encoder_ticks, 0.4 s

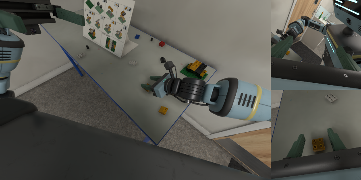R joints 108 34 -96 114 -141 33 41, 516 36 52, 40 72 -56, 87 -49 0, 57. L joints 68 52 2 118 -36 78 -19, 377 223 361, -16 -98 -7, -94 13 33, 110. Torso joints 316. Base. Camera 209 18 452, 52 14 -84, 26 -97 0
3273,2430,959,3341,446,2420,2515,57,2818,2638,2068,3388,1639,2938,1837,110,316,0,0,2048

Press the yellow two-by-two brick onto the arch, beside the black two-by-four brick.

3251,2428,941,3323,412,2392,2519,57,2819,2638,2068,3388,1639,2938,1837,110,315,0,0,2048
